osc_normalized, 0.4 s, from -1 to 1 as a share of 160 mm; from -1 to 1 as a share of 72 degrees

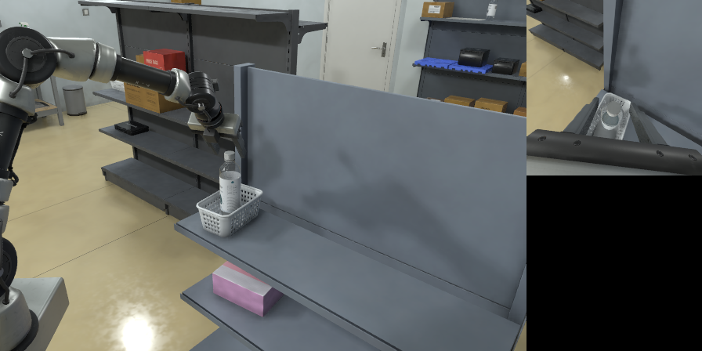R 449 524 236, 24 60 -76, 93 -36 0, 70. Camera 467 -586 674, 7 90 -42, 100 -7 1

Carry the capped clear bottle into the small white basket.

[-0.043, -0.106, 0.471, 0.000, 0.000, 0.000, -0.09]
